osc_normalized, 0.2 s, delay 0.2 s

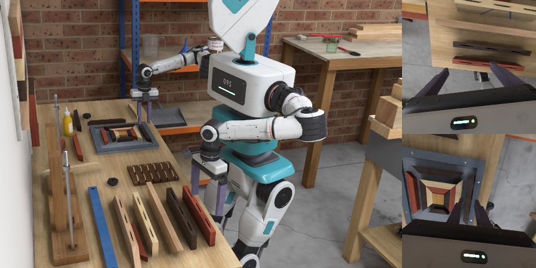R 198 -563 77, 0 -1 -100, -97 26 0, 34. L 400 250 138, 0 0 -100, 0 -100 0, 128. Base. Camera 1167 1235 957, -54 -73 -42, -82 57 6

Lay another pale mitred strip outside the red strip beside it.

[-0.096, -0.294, 0.014, -0.039, 0.014, 0.012, 0.48, 0.000, 0.000, 0.000, 0.000, 0.000, 0.000, -1.00, 0.000, 0.000, 0.000]
